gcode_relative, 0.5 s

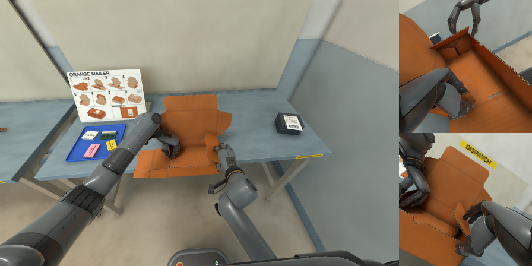R 473 -112 946, 51 13 -85, 86 -5 51, 59, tips 16 12 124, 27 87 125, 6 87 125, -16 85 121. L 558 99 876, -20 5 -98, -8 99 7, 0, tips 18 -30 123, 23 -43 122, 6 -44 122, -13 -47 121. Base. Camera 124 -8 1495, 68 -5 -73, -7 -100 0

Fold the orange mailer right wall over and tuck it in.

T1 G91 G1 X2.8 Y6.5 Z-13.6 A-12.0 B7.1 C-0.6 S64.0
T1 M100 (thumb) 0.7 -5.1 0.2
T1 M100 (index) 0.0 2.6 -0.1
T1 M100 (middle) 0.0 1.3 0.0
T2 G91 G1 X0.2 Y0.5 Z0.1
